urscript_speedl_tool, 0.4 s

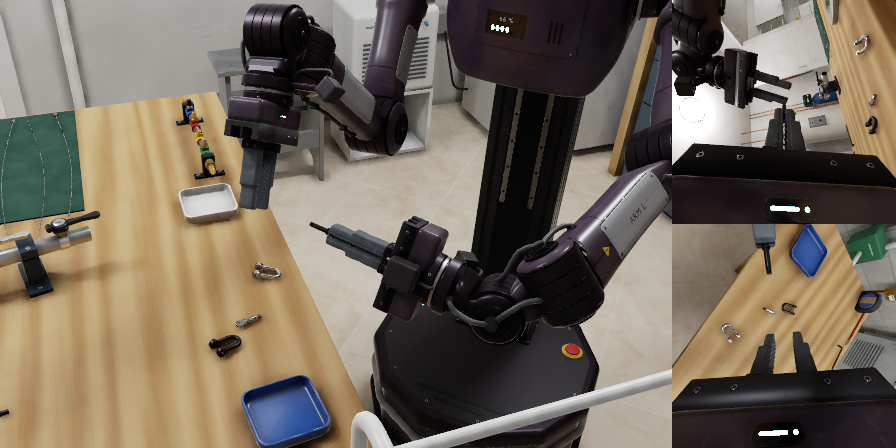R -96 506 765, -13 85 -50, -38 -51 -77, 22. L 10 525 714, -88 -14 46, -29 91 -29, 2. Camera 665, 1 58 82, 100 -1 0

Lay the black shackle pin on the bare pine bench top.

speedl(in_tool([-0.002, -0.011, -0.022, -0.03, 0.01, -0.10]), a=5) # right
rq_move(205) # right
speedl(in_tool([0.000, 0.000, 0.147, 0.00, 0.00, 0.00]), a=5) # left
rq_move(255) # left
